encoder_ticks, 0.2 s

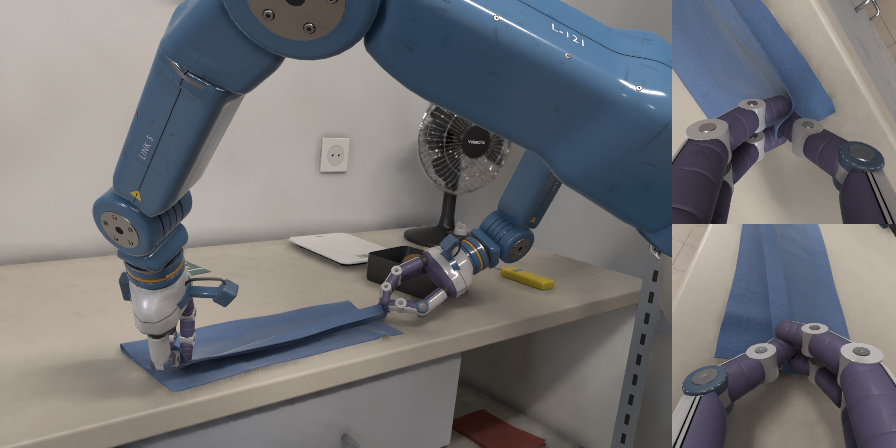R joints 115 -10 91 103 -59 -98, 602 37 36, 24 85 -47, 87 3 49, 0, tips 0 -1 143, 12 2 146, -12 8 147. L joints 140 55 94 -17 -27 -69, 570 417 37, 38 -33 -86, -66 55 -50, 0, tips 0 3 145, 12 -4 147, -12 -4 147. Torso joints 766. Camera -111 730 372, 76 -61 -21, -61 -79 8
3354,1929,3082,3221,1380,934,0,0,-1,143,12,2,146,-12,8,147,3638,2671,3117,1856,1736,1260,0,0,3,145,12,-4,147,-12,-4,147,766

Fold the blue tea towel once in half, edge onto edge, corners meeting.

3354,1930,3081,3219,1381,936,0,0,9,138,12,-7,141,-12,-5,141,3637,2669,3116,1859,1736,1259,0,0,-20,131,12,16,137,-12,15,137,766
